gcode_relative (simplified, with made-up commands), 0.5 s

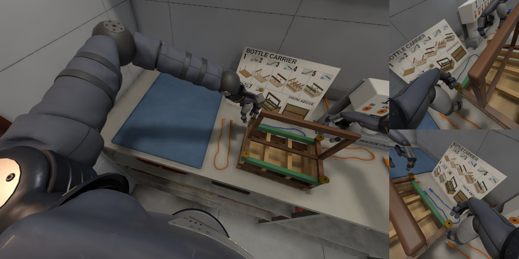R 610 -302 170, -15 23 -96, 85 52 -1, 36, tips 15 22 124, 24 72 125, 7 73 125, -10 40 66, -22 39 60. L 567 -9 168, -9 -23 -97, -89 45 -2, 36, tips 15 -22 124, 23 -73 126, 6 -72 126, -9 -40 66, -22 -39 59. Base. Head 25 55. Camera 117 31 642, 52 24 -82, 42 -91 0

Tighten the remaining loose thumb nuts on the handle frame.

T1 G91 G1 X2.9 Y4.5 Z-2.6 A0.2 B0.1 C2.1 S36.0
T2 G91 G1 X22.4 Y-15.8 Z-0.7 A-0.9 B1.7 C9.7 S35.5
